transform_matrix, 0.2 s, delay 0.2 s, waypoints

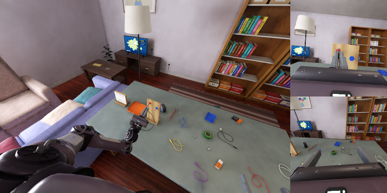R 357 -332 1074, 98 8 -16, 9 -99 6, 110. L 584 226 996, 93 -10 34, -10 -99 0, 4. Base. Head 24 42. Camera 129 34 1563, 68 30 -67, 41 -91 0
right matrix: 0.151 0.089 0.985 0.357 0.075 -0.994 0.078 -0.332 0.986 0.062 -0.156 1.074; gripper: 0.110
left matrix: -0.341 -0.102 0.934 0.584 0.035 -0.995 -0.095 0.226 0.939 0.000 0.343 0.996; gripper: 0.004
base: 0.000 0.000 0.000
head: 0.417 0.732

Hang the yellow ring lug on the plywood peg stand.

right matrix: 0.150 0.089 0.985 0.357 0.074 -0.994 0.079 -0.331 0.986 0.061 -0.155 1.074
left matrix: -0.334 -0.101 0.937 0.598 0.031 -0.995 -0.096 0.225 0.942 -0.003 0.336 0.994; gripper: 0.000
